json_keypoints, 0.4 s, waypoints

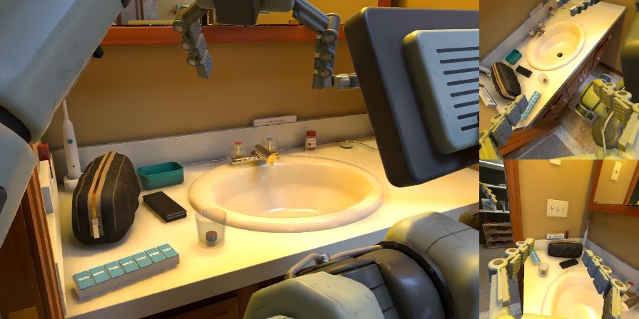R 447 -41 294, 34 94 -6, 93 -34 -12, 92. L 242 221 342, 55 -40 -73, -64 -76 -6, 116. Camera -148 430 397, 86 -40 -33, -43 -90 0
{"right": {"points": [406.1, -154.2, 300.8, 394.5, -22.2, 300.4, 498.9, -60.7, 287.4]}, "left": {"points": [175.9, 269.3, 430.1, 198.0, 168.8, 338.3, 285.3, 272.8, 346.2]}}

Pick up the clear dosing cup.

{"right": {"points": [395.3, -18.5, 273.2, 368.1, 109.0, 250.1, 475.1, 79.8, 234.6]}, "left": {"points": [175.6, 269.5, 430.1, 197.6, 168.8, 338.5, 285.1, 272.7, 346.2]}}
